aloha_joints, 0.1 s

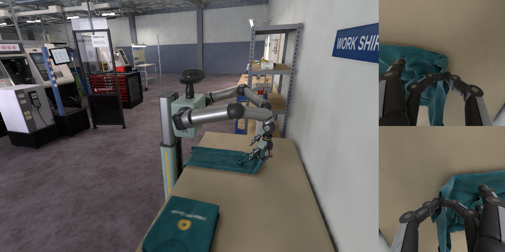R joints 110 15 -119 81 -72 26 -26, 582 -105 112, -8 0 -100, -100 1 8, 0, tips 0 -13 143, 23 78 145, 0 4 141, -23 78 145. L joints 109 15 -119 79 -72 26 -28, 588 111 109, -8 0 -100, 100 0 -8, 0, tips 0 12 144, 23 -78 145, 0 -2 141, -23 -86 142. Torso joints 681. Base. Camera 488 -1354 822, -29 88 -36, 95 30 -3
[1.901, 0.268, -2.076, 1.383, -1.258, 0.458, -0.481, 0.00, 0.000, 0.012, 0.144, 0.023, -0.078, 0.145, 0.000, -0.002, 0.141, -0.023, -0.086, 0.142, 1.913, 0.268, -2.072, 1.414, -1.250, 0.456, -0.446, 0.00, 0.000, -0.013, 0.143, 0.023, 0.078, 0.145, 0.000, 0.004, 0.141, -0.023, 0.078, 0.145, 0.681, 0.000, 0.000, 0.000]

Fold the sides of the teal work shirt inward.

[1.948, 0.321, -2.069, 1.525, -1.237, 0.438, -0.395, 0.00, 0.000, -0.016, 0.127, 0.023, -0.078, 0.144, 0.000, 0.028, 0.120, -0.023, -0.086, 0.142, 1.941, 0.322, -2.035, 1.546, -1.261, 0.417, -0.371, 0.00, 0.000, 0.014, 0.128, 0.023, 0.078, 0.145, 0.000, -0.026, 0.121, -0.023, 0.078, 0.145, 0.681, 0.000, 0.000, 0.000]
